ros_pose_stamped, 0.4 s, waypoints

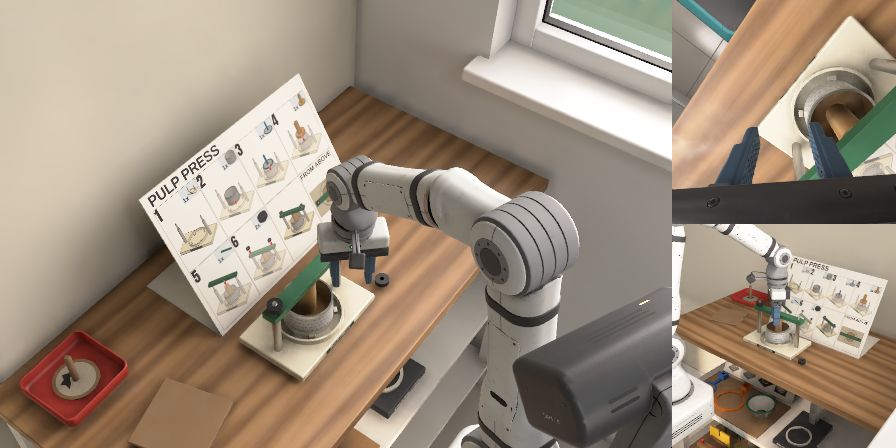R 437 -128 945, -1 0 -100, 71 71 0, 45. Base. Camera -70 598 2061, 40 -54 -74, -80 -60 1
pose: {position: {x: 0.4369, y: -0.1282, z: 0.9451}, orientation: {x: -0.382, y: -0.924, z: 0.000, w: 0.003}}
gripper: {position: 0.0452}
base: {forward: 0.0000, left: 0.0000, turn_left: 0.000}

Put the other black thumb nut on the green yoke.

pose: {position: {x: 0.4400, y: -0.1946, z: 0.9126}, orientation: {x: 0.059, y: -0.998, z: -0.001, w: 0.004}}
base: {forward: 0.0001, left: -0.0001, turn_left: 0.001}
